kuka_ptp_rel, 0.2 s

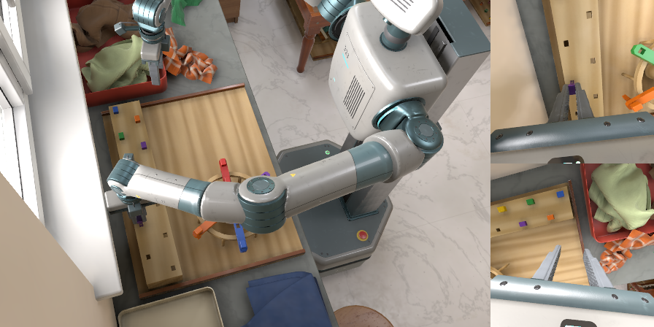R joints 114 44 -118 102 -75 76 73, 612 -274 223, 0 0 -100, -36 -93 0, 52. L joints 100 14 -121 61 113 -70 130, 760 131 127, 0 0 -100, -100 0 0, 15. Torso joints 654. Base. Camera 717 677 1465, -20 -42 -89, -95 29 7

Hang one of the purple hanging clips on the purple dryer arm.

R: PTP_REL {A1 -0.05, A2 -0.03, A3 -0.01, A4 -0.03, A5 -0.02, A6 -0.03, A7 -0.01}
L: PTP_REL {A1 2.92, A2 1.30, A3 0.38, A4 5.59, A5 -0.10, A6 -0.35, A7 0.38}
L: GRIP(0.0)
